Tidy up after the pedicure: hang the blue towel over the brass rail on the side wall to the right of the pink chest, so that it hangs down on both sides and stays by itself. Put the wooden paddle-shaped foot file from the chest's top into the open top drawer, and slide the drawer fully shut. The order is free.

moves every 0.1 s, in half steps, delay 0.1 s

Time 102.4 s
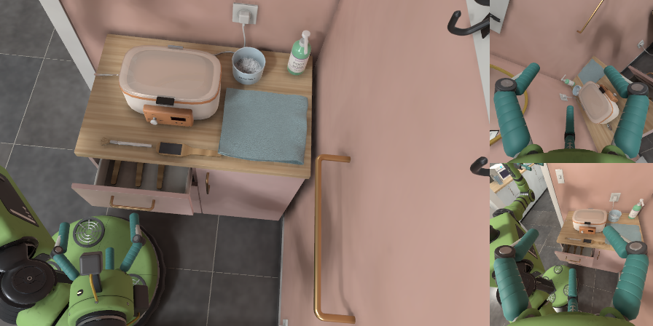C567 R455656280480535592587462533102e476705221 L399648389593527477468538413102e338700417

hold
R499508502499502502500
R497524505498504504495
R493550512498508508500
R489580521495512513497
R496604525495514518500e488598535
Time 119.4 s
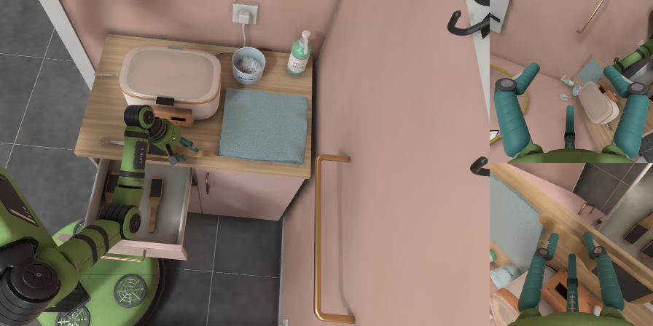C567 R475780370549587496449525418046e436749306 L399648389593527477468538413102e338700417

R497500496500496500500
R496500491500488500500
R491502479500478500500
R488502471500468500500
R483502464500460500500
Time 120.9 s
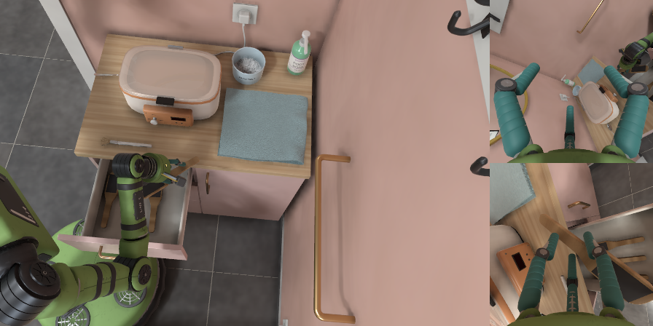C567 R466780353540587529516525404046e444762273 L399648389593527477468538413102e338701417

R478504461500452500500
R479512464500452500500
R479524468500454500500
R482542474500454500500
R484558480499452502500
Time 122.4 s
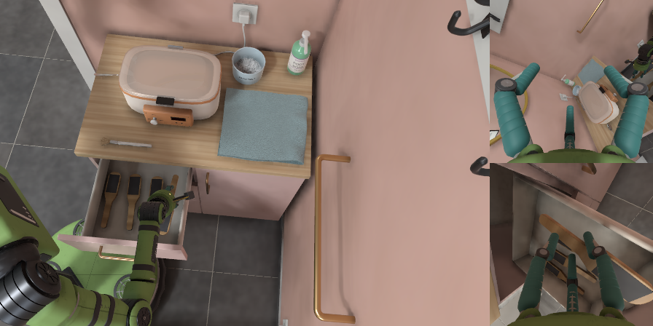C567 R458825346509587549576526441046e444763251 L399648389593528478468538413102e338700417

R501608519
R502592510
R500570504
R499550502
R499532502
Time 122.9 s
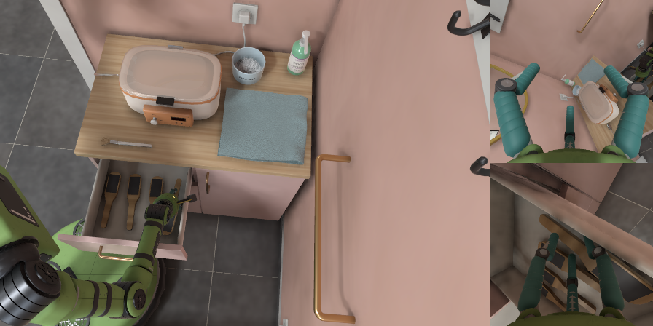C567 R458845349509587549576526441046e441765260 L399648390593528478468538413102e338700417

R500520500
R500510500
hold
hold
hold
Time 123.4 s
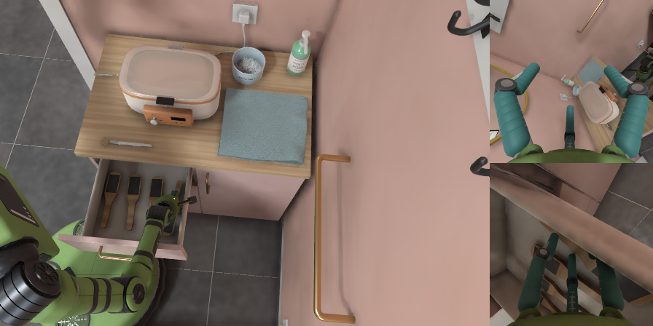C567 R458848349510587549576525440046e440765261 L399648389593527478468538413102e338700417

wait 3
R500500500500500500514
hold
R500494500
R501480498
R501460498500500500496
R498434495
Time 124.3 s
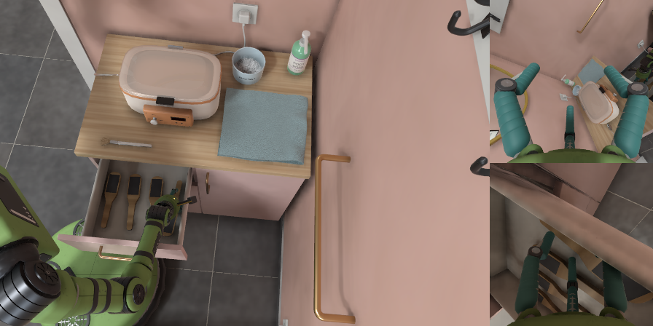C567 R458847349510587549576525440060e440765261 L399648389593527478468538413102e338701417

R498412487500500500485e512492452
R497394476e515488438
R497382464500500500488e521482432
R497376455e526476430
R496372452502500501489e528472431
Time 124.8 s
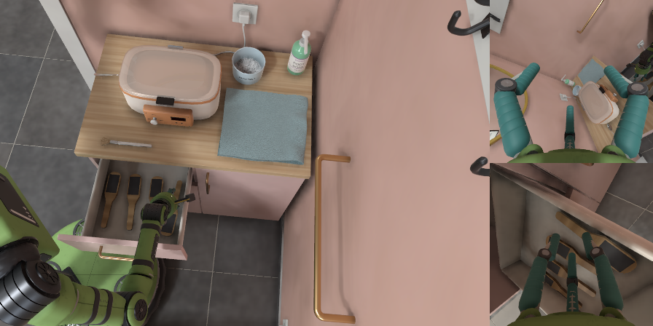C567 R458829346510587549576525440034e443763250 L399648390593527477468538413102e338701417

R494380447504504502500
R494390443510510503493
R495410438515518506500
R493424433523526508494
R495436429528532508500
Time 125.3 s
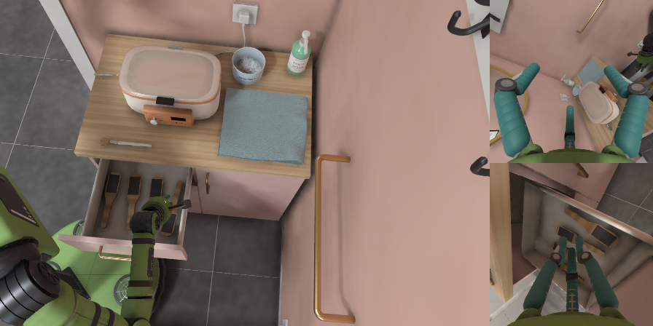C567 R457804333512584553572530437013e447756230 L399648390593527477468538413102e338701417

R494442426529536509497e452458390
R494448422531536510500e441450389
R493456415531536510500
R495474400530536507500e433418384
R497490387530536507500e432400389
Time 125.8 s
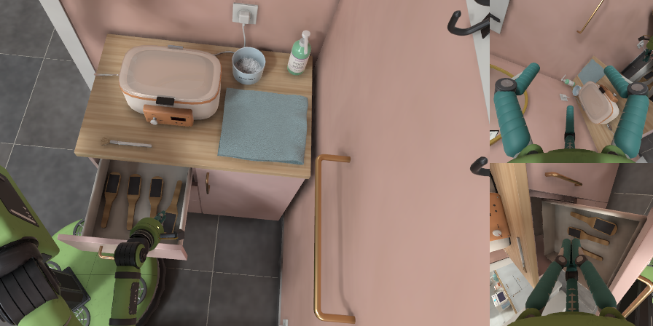C567 R456792317522572566552548429004e435744207 L399648390593527477468538413102e338701417

R495506377530534507500e421394398
R492516375528530506500e396408419
R491538386524526506500e379442446
R493560403519522503500
R496588435
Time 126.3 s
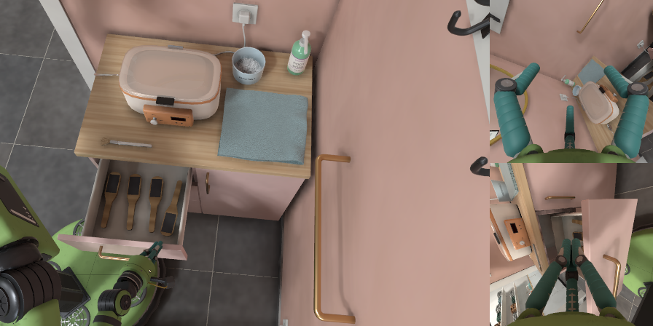C567 R455795293534560572533564431004e416728192 L399648389593527477468538413102e338701417

R501604464506508501500
R502598496
R502578517
R501550528
R502528530
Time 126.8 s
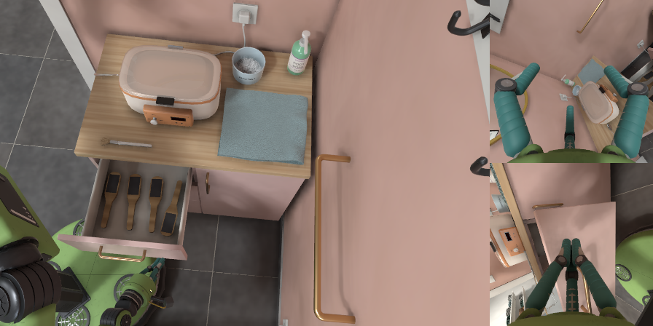C567 R455813288537557573530568433004e408739198 L399648389593528477468538413102e338700417

R504512527
R503504524
R502502526
R504500531
R505500546
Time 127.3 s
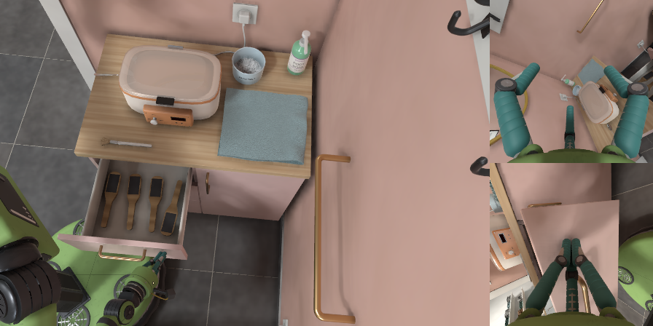C567 R455816294538557573529567432003e410743201 L399648389593527478468538413102e338700417

R506500560
R509498577500500500500
R510498592
R510498603
R509498609
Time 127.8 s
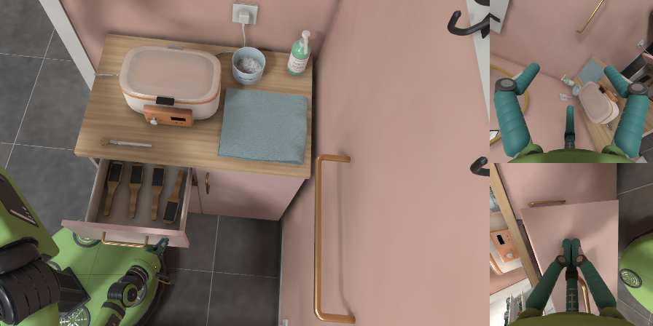C567 R457816306538558573529567432003e414749207 L399648389593528478468538413102e338700417

R510498612
R510498612
R510498612
R510498612
R510498612e513540598
